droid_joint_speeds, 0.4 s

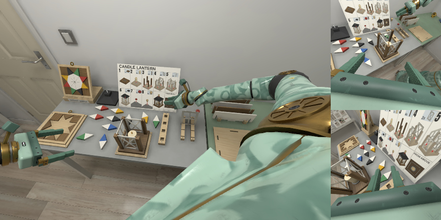R joints 34 70 -69 93 6 -7 -107, 496 -388 1006, 78 28 -57, 30 -95 -5, 28. L joints 43 32 -44 80 -105 77 -87, 505 99 1085, 7 -81 -58, -100 -8 -1, 110. Torso joints 510. Base. Head -38 49. Camera 84 -48 1545, 52 -40 -76, -61 -79 0

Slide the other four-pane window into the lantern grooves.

[-0.25, 0.28, 0.06, -0.46, -0.52, 1.49, -0.60, 0.74, 0.00, 0.00, 0.00, 0.00, 0.00, 0.00, 0.00, 0.00, 0.000, 0.000, 0.000, 0.000, 0.00, 0.00]
